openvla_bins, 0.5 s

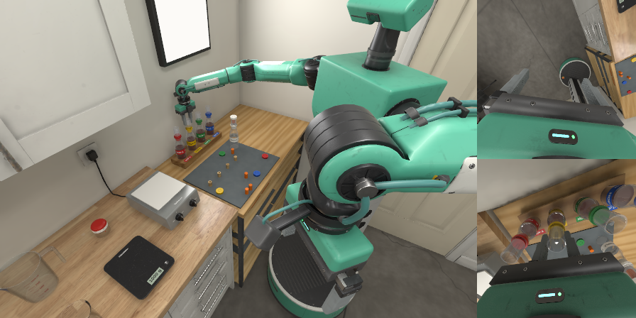R -298 -219 1376, 1 77 63, 64 -50 59, 33. L 104 155 350, 1 77 64, -30 -60 74, 110. Base. Camera 932, -1 -77 -64

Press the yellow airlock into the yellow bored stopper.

129 138 135 128 128 128 1 129 129 127 128 128 128 255 128 128 128
